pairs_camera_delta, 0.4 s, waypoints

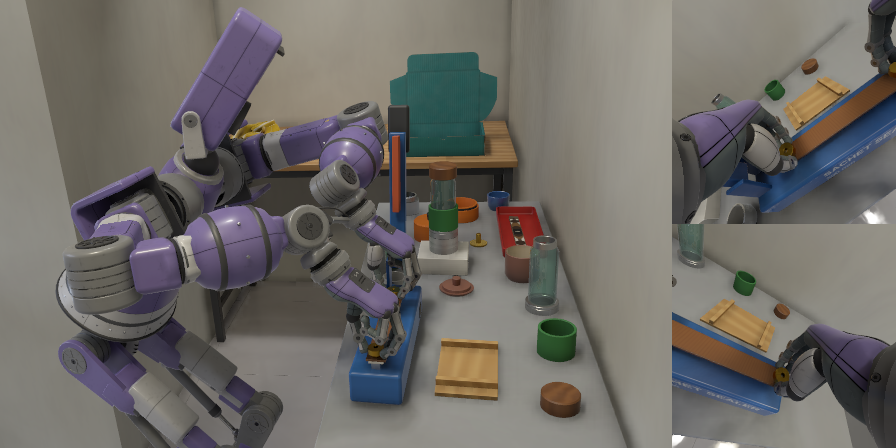R 63 193 1101, 6 93 37, 94 8 -34, 19, tips 12 30 124, 24 63 125, 6 64 125, -10 41 59. L 105 120 1283, 6 93 37, -96 -5 28, 18, tips 18 -30 125, 24 -64 126, 6 -62 125, -10 -40 59. Base. Camera 682, -6 -93 -37

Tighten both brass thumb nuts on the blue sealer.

R: position x=+0 y=-1 z=+0 rotation rx=+1.6 ry=+27.4 rz=+10.3 grip=-15 thumb thumb_x=+6 thumb_y=+15 thumb_z=-4 index index_x=-1 index_y=-7 index_z=-2 middle middle_x=-1 middle_y=-7 middle_z=-3 ring ring_x=+0 ring_y=+1 ring_z=-2 | L: position x=+0 y=-1 z=-1 rotation rx=+1.4 ry=+26.9 rz=+10.5 grip=-15 thumb thumb_x=-3 thumb_y=-16 thumb_z=-5 index index_x=-2 index_y=+7 index_z=-2 middle middle_x=+0 middle_y=+5 middle_z=-2 ring ring_x=+0 ring_y=-1 ring_z=-2 | base forward=+0 left=+0 turn_left=+0.0
